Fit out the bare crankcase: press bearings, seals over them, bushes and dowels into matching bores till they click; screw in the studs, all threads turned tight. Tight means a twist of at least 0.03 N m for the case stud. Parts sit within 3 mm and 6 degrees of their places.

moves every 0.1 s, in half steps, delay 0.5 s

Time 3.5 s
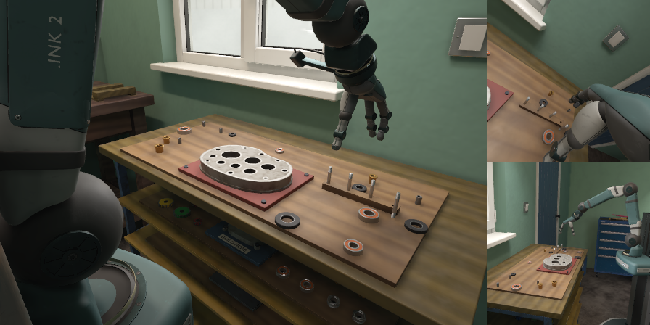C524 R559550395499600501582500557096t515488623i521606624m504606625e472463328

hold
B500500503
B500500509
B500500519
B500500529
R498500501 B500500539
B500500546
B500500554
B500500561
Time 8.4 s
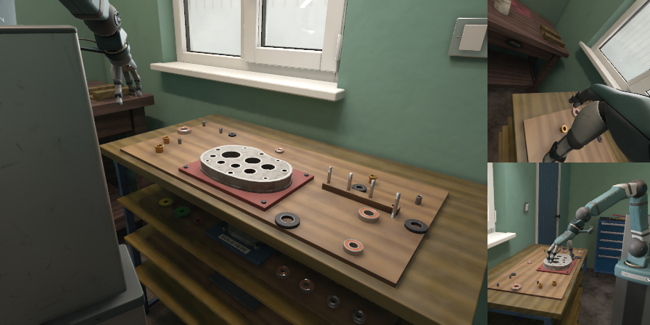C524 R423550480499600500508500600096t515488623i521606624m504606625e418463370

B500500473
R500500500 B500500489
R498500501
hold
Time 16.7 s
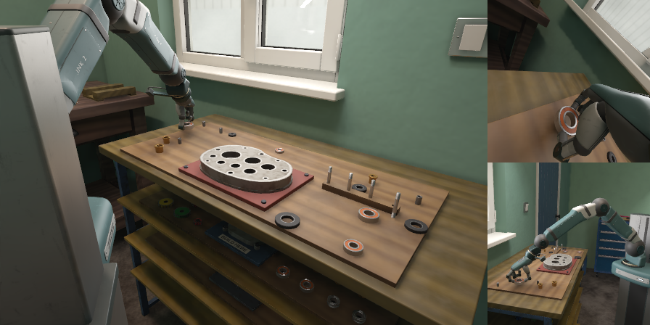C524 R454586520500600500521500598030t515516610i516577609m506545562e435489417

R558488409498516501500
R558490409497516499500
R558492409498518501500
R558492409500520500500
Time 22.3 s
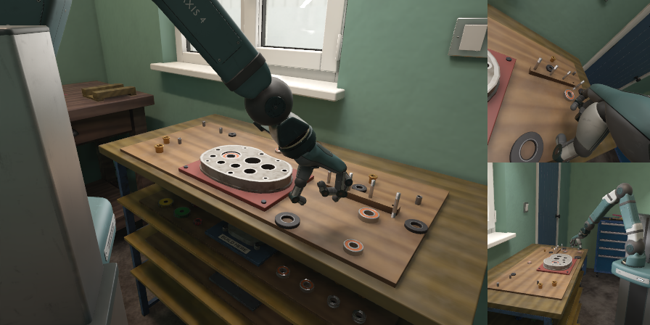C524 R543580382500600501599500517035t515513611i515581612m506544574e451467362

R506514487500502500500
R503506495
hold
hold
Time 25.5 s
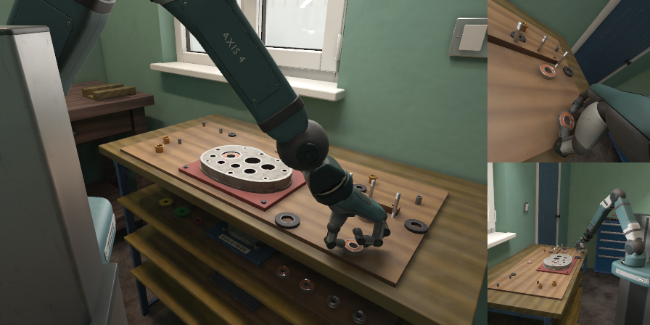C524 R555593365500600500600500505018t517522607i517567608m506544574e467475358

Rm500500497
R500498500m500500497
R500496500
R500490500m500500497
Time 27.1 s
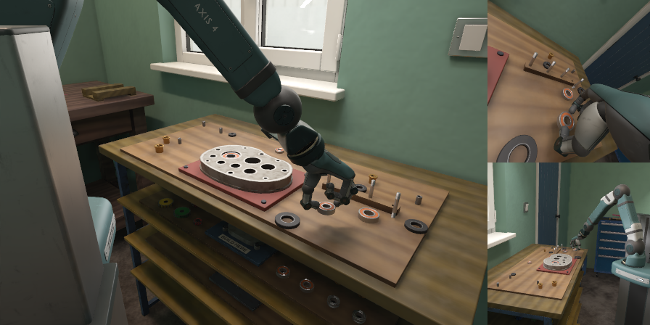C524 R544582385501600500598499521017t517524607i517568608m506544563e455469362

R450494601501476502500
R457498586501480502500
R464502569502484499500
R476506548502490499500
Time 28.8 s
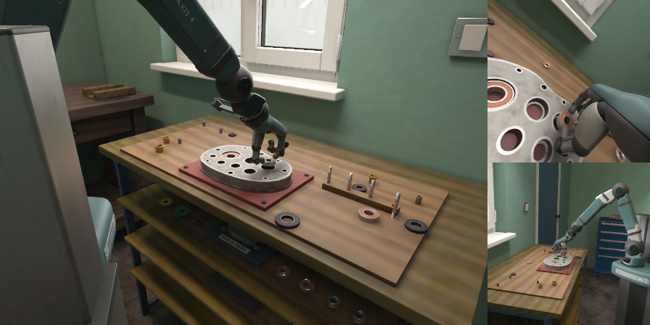C524 R520580431500600500581500558017t517524607i517568608m506544563e446468373

hold
hold
hold
Rt500504499i501496499m500501500
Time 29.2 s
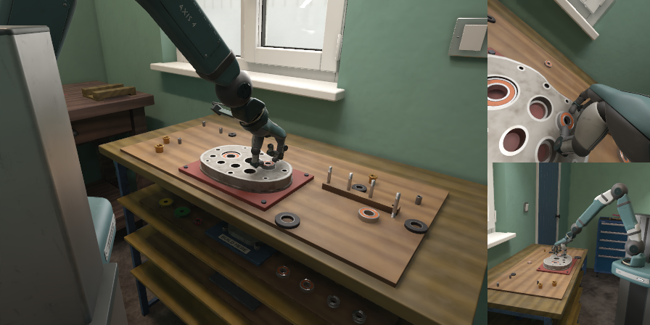C524 R520583431500600500581500558017t517524607i517568608m506544563e448468374

Rt501500500i500499500m500500501
Rt500498500i500502500m500499500
Rt499496501i499504500m500499500
Rt499497500
Rt500499499i500503499m500500505
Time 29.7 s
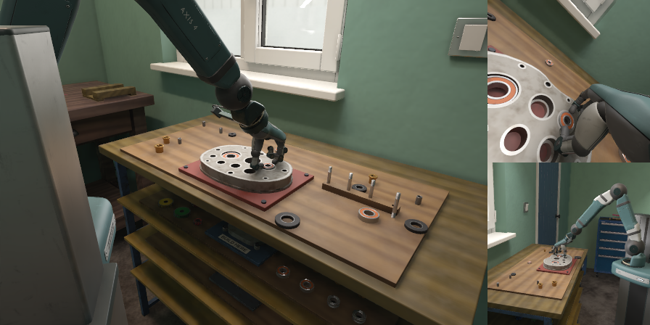C524 R520584431500600500581500558017t517524607i517568608m506544563e448469375

Rm500500506
Rm500501507
Rm500500506
R500498500m500500505
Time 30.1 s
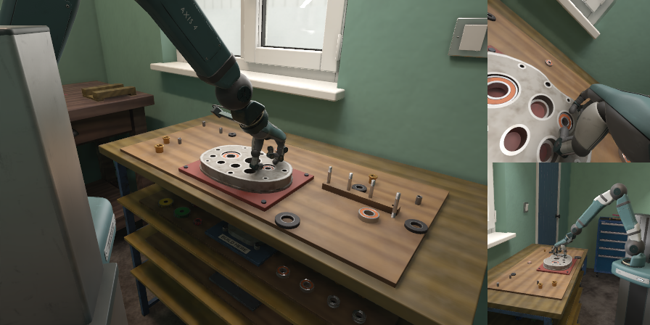C524 R520584431500600500581500558021t516521608i517570608m506543563e448469375

R500492500
R500486500
R503482509500498500500
R506484525500496500500
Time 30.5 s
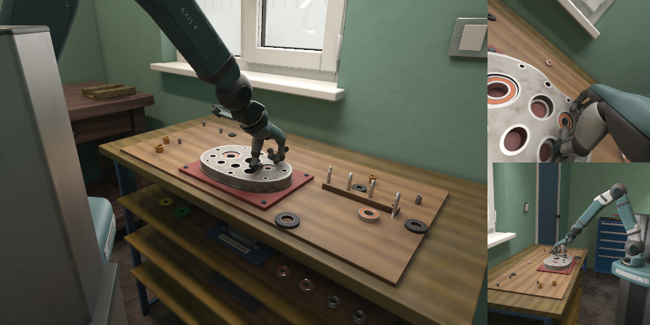C524 R520584431500600500581500558022t517521607i517572607m506544570e448469375

R514488548500494500500
R520494571500490500500
R523500587500488500500
R525506593502488499500
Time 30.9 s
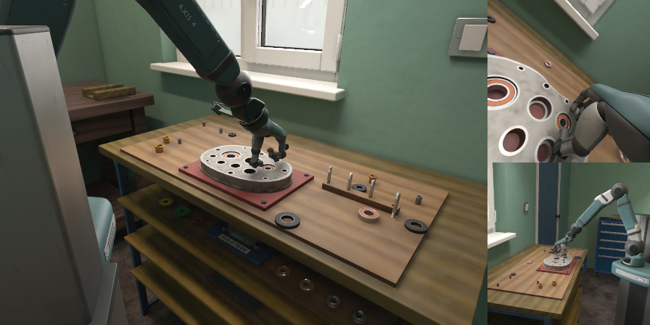C524 R520581431500600500581500558022t517521606i517572607m506543574e447468374

R525508595502490499500
R526512597502490499500
R525516593502490499500
R521520588502490499500
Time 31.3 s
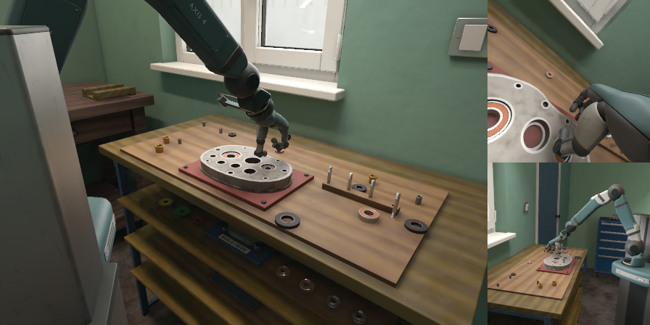C524 R524579443500600500578501563022t517521606i517572607m506543574e450470378

R518522572502492499500
R515524556
R509522539502498499500
R503518522
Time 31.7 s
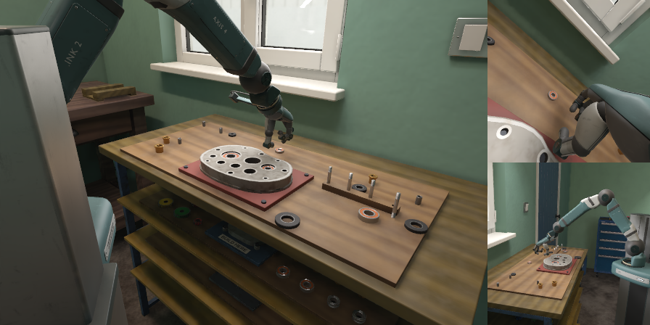C524 R529582464500600500572500569022t517521606i517572607m506543574e458478390

R501510508
R501504502
hold
hold
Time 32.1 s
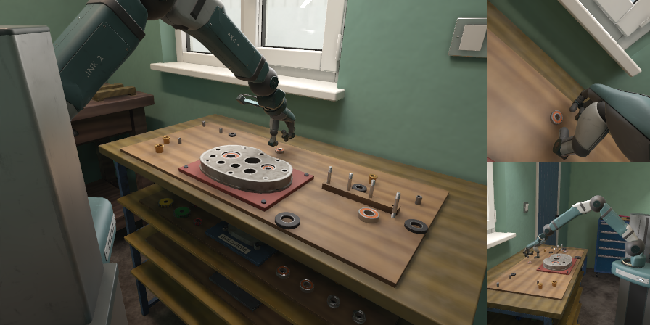C524 R533586478500600500569500572022t517521606i517572607m506543574e464487399

hold
R497508503500498500500
R495516504
R497518503
R498516501
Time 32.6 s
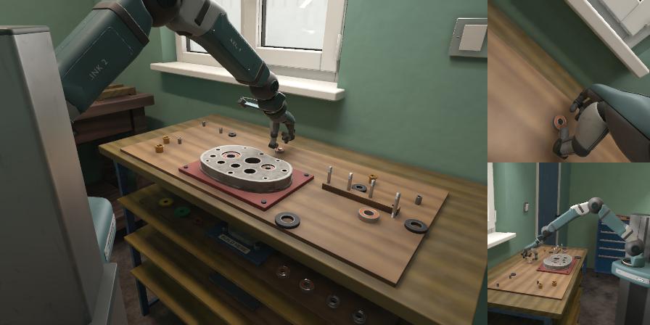C524 R534589480500600500569500573022t517521606i517572607m506543574e465490402

R498512501
R500508500
hold
hold
hold
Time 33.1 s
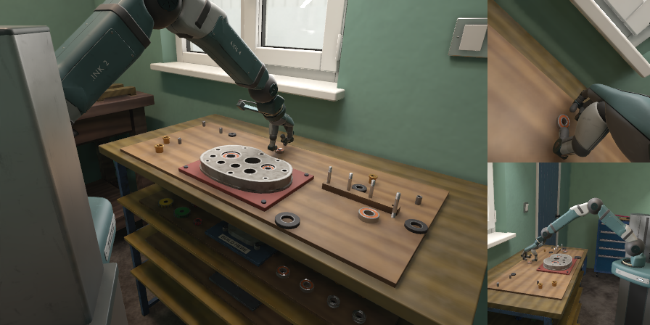C524 R533591481500600500568500573022t517521606i517572607m506543574e465491403

hold
Rt500505500i500495500
hold
hold
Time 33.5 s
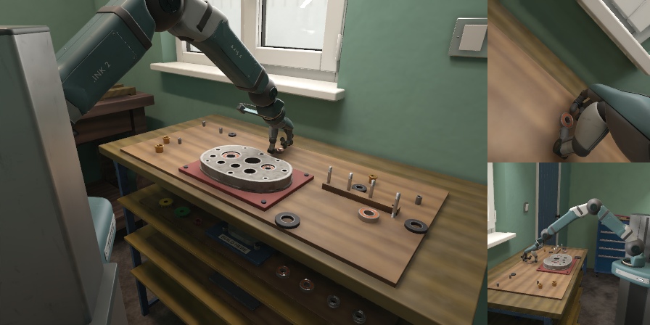C524 R533593481500600500568500573022t517521606i517572607m506543574e466492403

Rt501503500i501495501
hold
Ri501495500
Ri500499500
Rt500501499i500497498
Rt500504498i501495497m500500497
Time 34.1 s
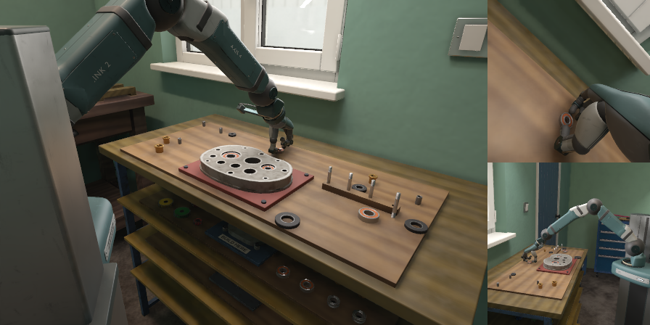C524 R533593481500600500568500573015t517525607i517568607m506543574e466492403

Rt500506497i501493496
Ri501493497m500500497
Rt500507497i501491497m500500497
Rm500500497
R500498500m500500497
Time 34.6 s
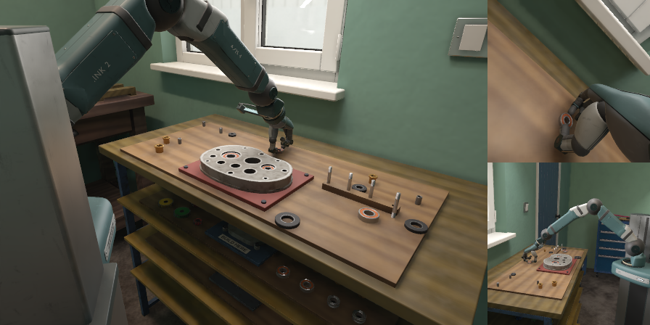C524 R533593481500600500568500573013t518526607i518565608m506543574e466492403

R500496500
R500490500i502491496m500500497
R497482499
R495472491
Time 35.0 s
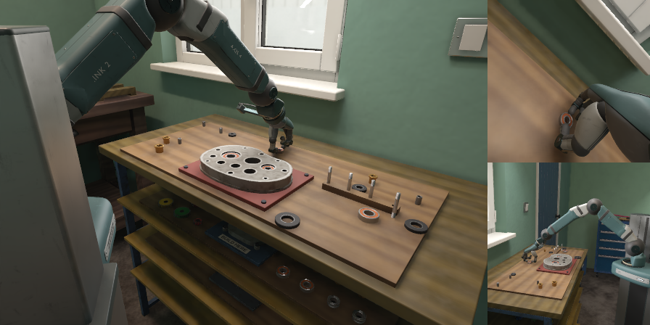C524 R533593481500600500568500573012t518527607i517565608m506543570e466492403

R490464478m500501497
R482458453500502500500
R471460432500504500500
R464466417500506500500
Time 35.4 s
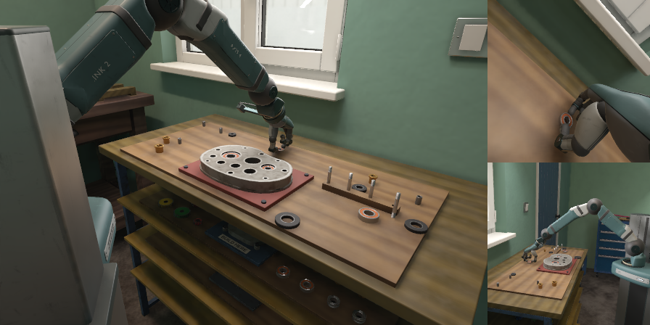C524 R533592481500600500568500573012t518527607i517565609m506544567e466491403

R464474411500508500500
R463482407499508503500
R460486406499508503500
R462490405498508501500
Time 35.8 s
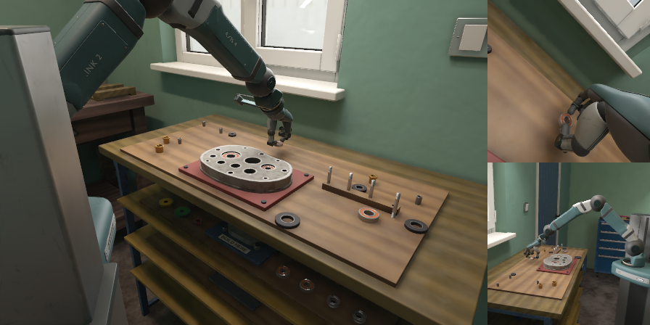C524 R531585476500600500569500572013t518527607i518565609m506544564e462485398

R463492407498510501500
R466498410498510501500
R468502416498510501500
R471506427498510501500
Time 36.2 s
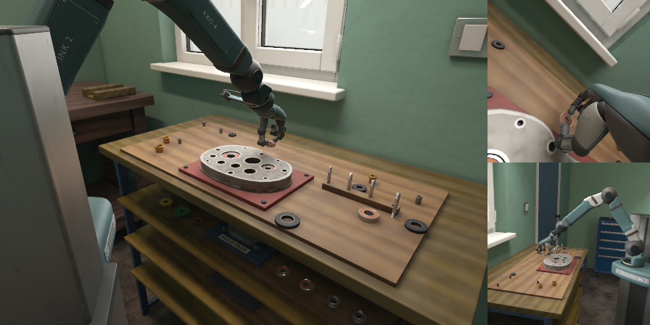C524 R523579457500600501573499569013t518527607i518565609m506545563e453474385

R479508444498508501500
R488510464
R496510480498502501500
R499506490
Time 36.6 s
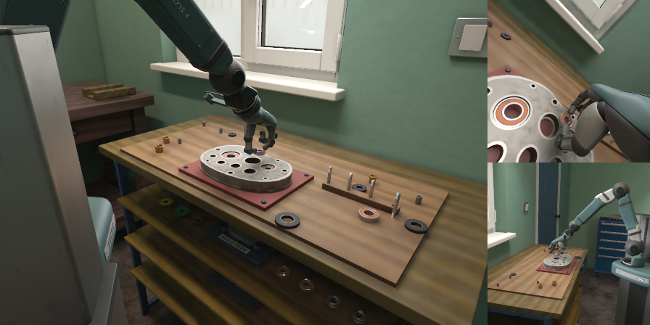C524 R514577437501600501577499564013t518527607i518565609m506545563e443467373

hold
hold
hold
R499502504
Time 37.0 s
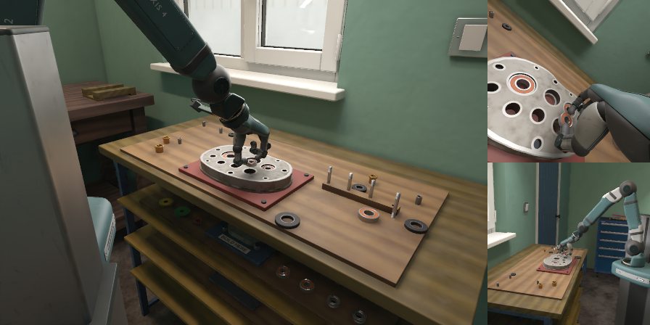C524 R509579425501600500581499559013t518527607i518565609m506545563e438464368

R496506506
R496510506
R499512503500500500500
R500512500
R500512500
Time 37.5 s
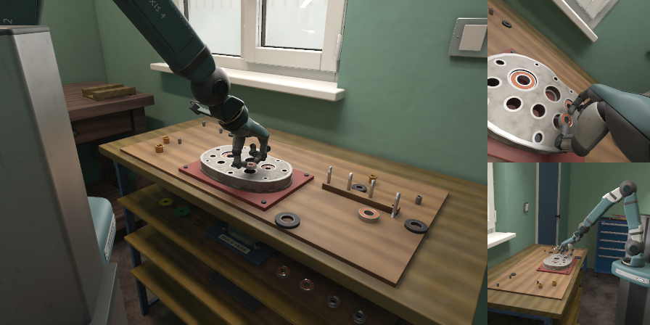C524 R509579424500600500581500559013t518527607i518565609m506545563e438464367

R500508500
R500506500
hold
hold
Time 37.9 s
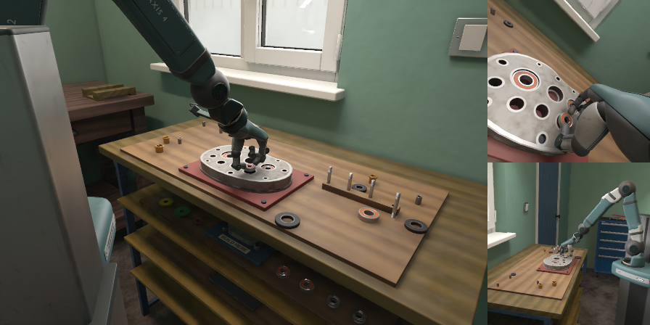C524 R509581425500600500581500559013t518527607i518565609m506545563e439465368

hold
Rt500503499i501495498
Rt500501500i500499500
Rt500498500i500502500
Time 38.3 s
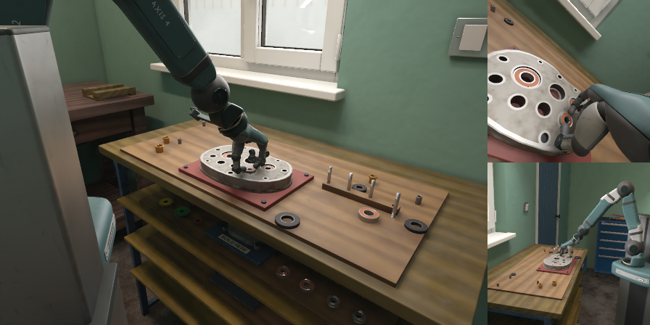C524 R509583425500600500581500559013t518527607i518565609m506545563e440465369

Rt499495501i499505500
Rt499490500i499512499m500499503
Rt498489501i498514500m500500506
Ri498510500m500498507
Rm500499507
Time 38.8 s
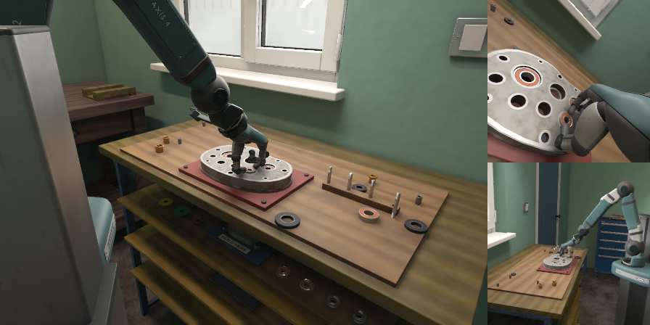C524 R509584425500600500581500559013t518527607i518565609m506545563e440465370

Rm500500505
Rm500501504
hold
R500498500
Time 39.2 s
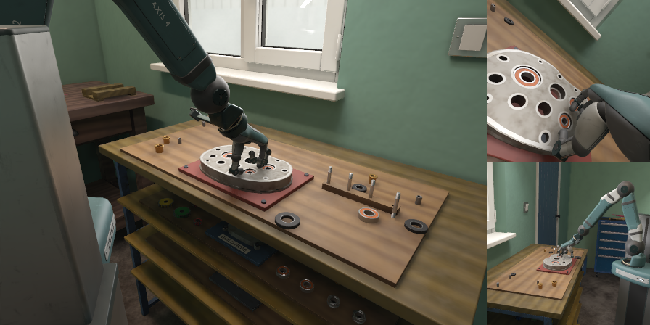C524 R509584425500600500581500559029t516517608i517577609m506544567e440465370

R500492500
R500486500
R508484493500502500500
R524486484498506501500
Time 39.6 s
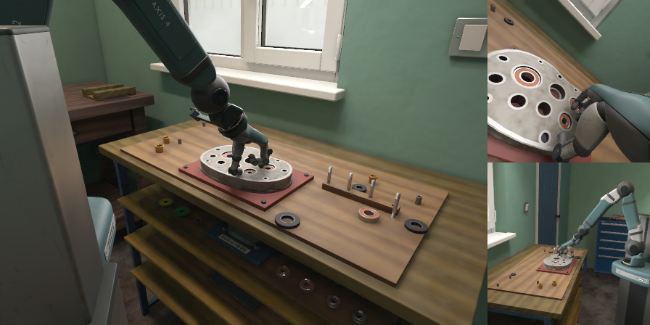C524 R509584425500600500581500559032t516514608i516580609m506544573e440465369

R545490470499512503500
R563494456497518505500
R579496446497522505500
R584498442497522505500
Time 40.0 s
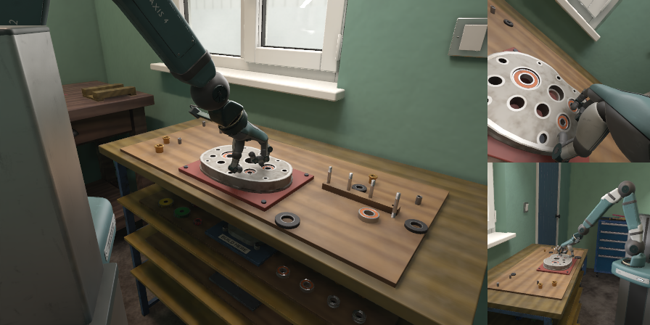C524 R509581424500600500581500559032t516514608i516580609m506544574e439465369

R585502440497520505500
R587504437497520505500
R587506437497520505500
R585506438497518505500
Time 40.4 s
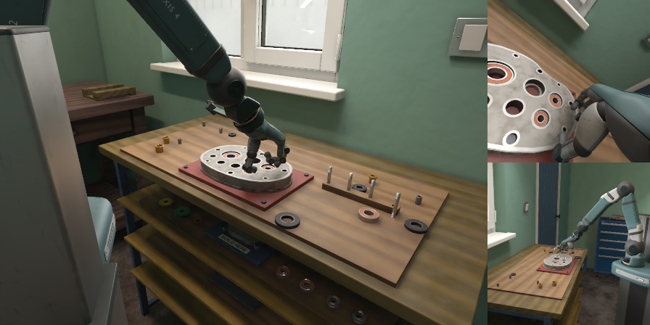C524 R520579417497600499587503550032t516514608i516580609m506544574e442465368

R583508439497516505500
R580512442497514505500
R570514449499512503500
R554516459499510503500
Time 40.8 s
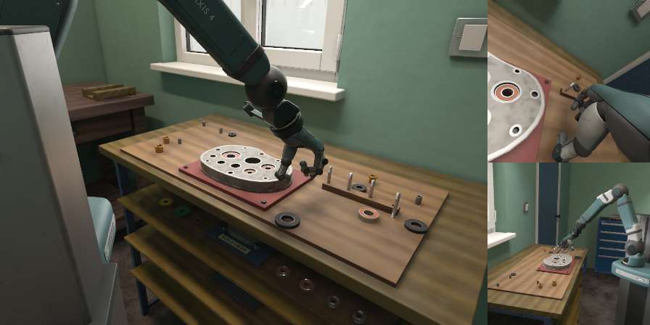C524 R538580405492600498593508535032t516514608i516580609m506544574e452468368

R536516469499506503500
R521514482500504500500
R512510492
hold
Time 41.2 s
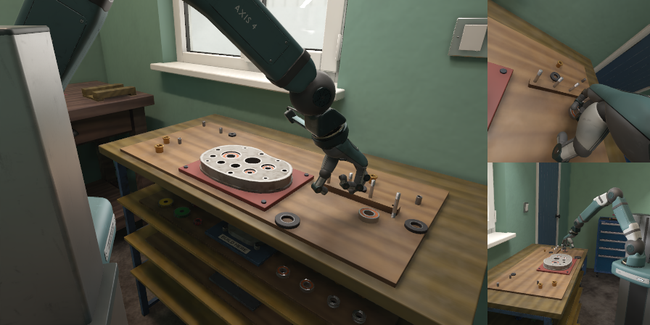C524 R555582393488599497596513524032t516514608i516580609m506544574e464474367

hold
hold
hold
hold
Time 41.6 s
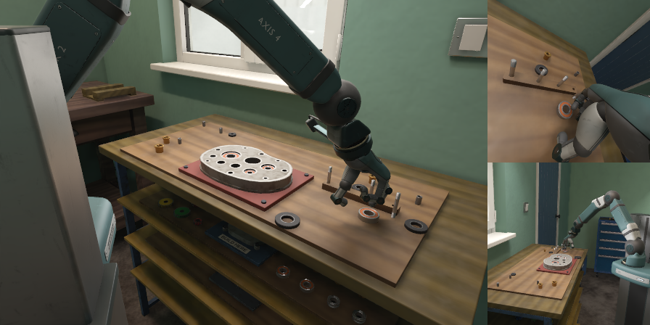C524 R562585388486599497597514519032t516514608i516580609m506544574e471479366

R497508505
R497516509500498500500
R499520509
R499518504
R498514501
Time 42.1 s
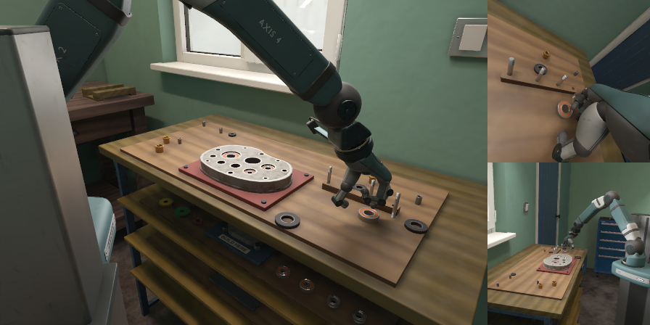C524 R563586388487599497597514519032t516514608i516580609m506544574e472479366

R498508501
R494504502
R488500502500498500500
R482498502
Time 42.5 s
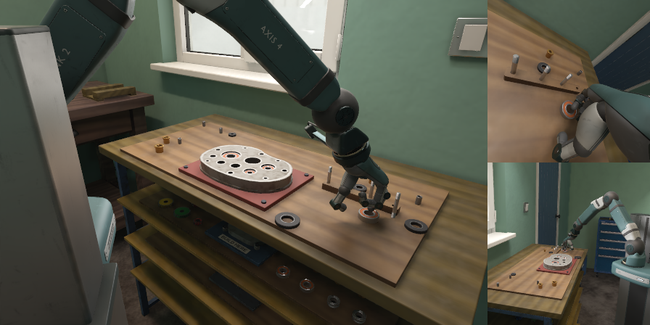C524 R562589389487599497597514520032t516514608i516580609m506544574e473480366

R480500503
R482500504i500499500
R486500503
R494500502500498500500
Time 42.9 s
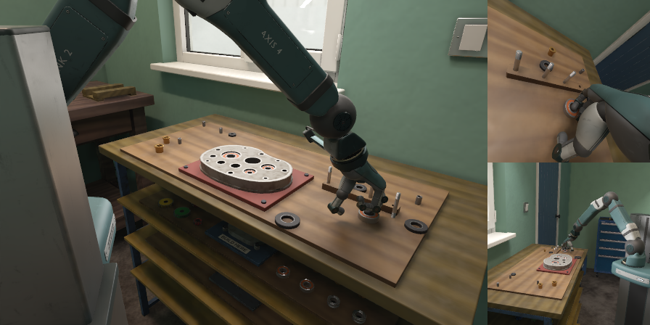C524 R561591390487599497597514521032t516514608i516580609m506544574e473480367

R498500501
hold
hold
hold
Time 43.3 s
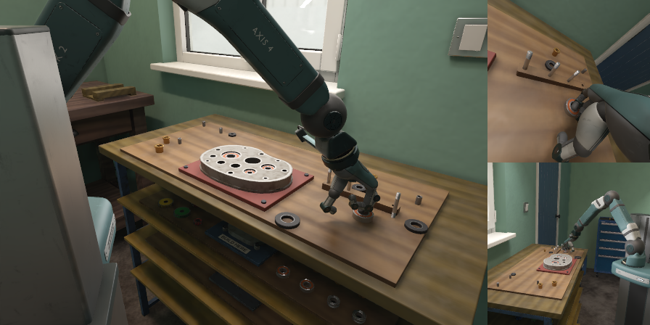C524 R557591390487599497597514521032t516514608i515580609m506544574e471479367

R500496500
R500490500
R500484500
R502482499
R508482499501500497500
R517484501502500493500
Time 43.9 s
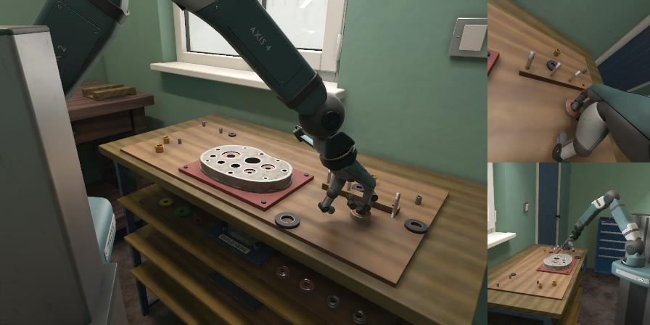C524 R557591390487599497597514522032t516514608i516579609m506544574e471478367

R526492502503502489500
R532498502504502486500
R530502501502500487500
R523504501503500489500
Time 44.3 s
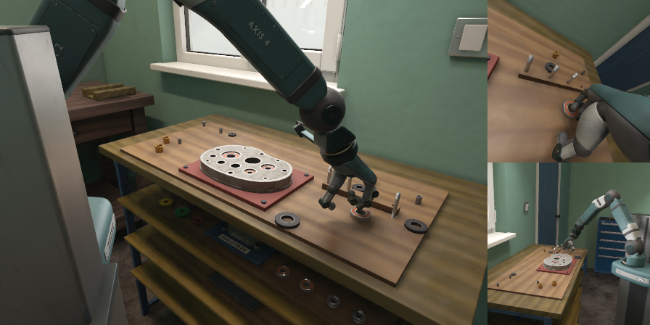C524 R557588390487599497597514522032t516514608i516579609m506544574e469477366

R515506501
R508508499501500496500
hold
hold
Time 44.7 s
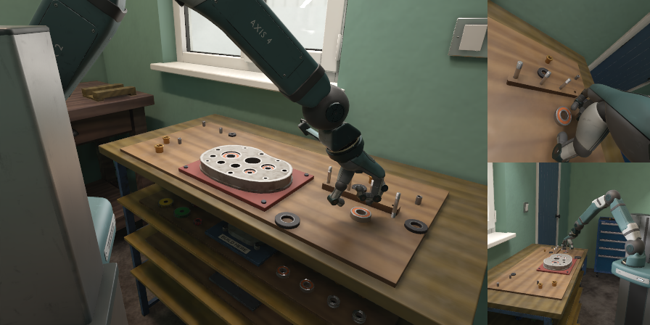C524 R563586391494600499598506521032t516514608i516579609m506544574e470478366

hold
R499512504
R499524509
R498526507
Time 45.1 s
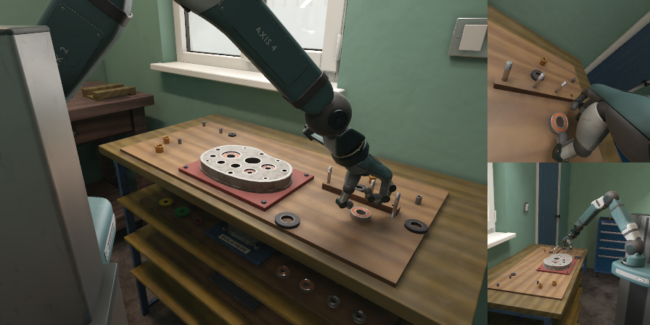C524 R567587391500600500598500521032t516514608i516579609m506544574e472479366

R499520503
R500512500500500500500
R500508500
hold
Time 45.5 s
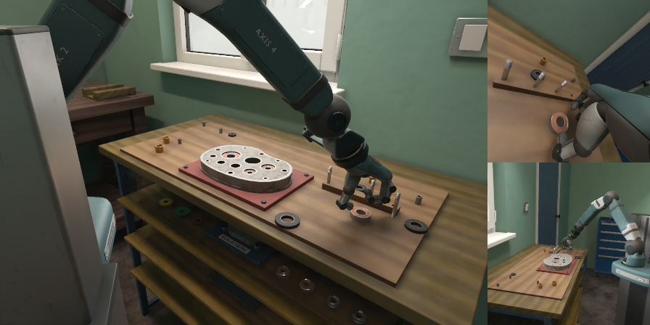C524 R567588391500600500598500521032t516514608i516579609m506544574e472480367

hold
hold
Rt501505498i501495499
hold
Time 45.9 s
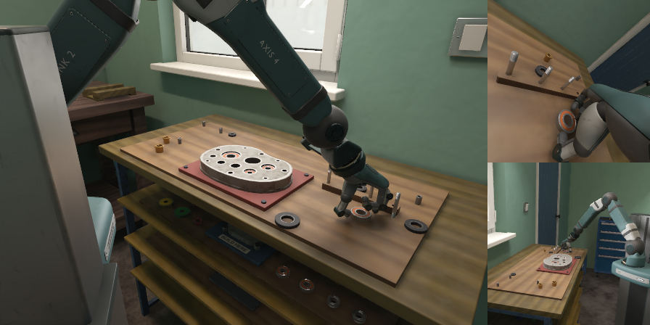C524 R566592392500600500598500521032t516514608i516579609m506544574e475481367

hold
Rt501505499i501495499
Rt500504500i500495500
Ri500495500
Rt499500500i500498499
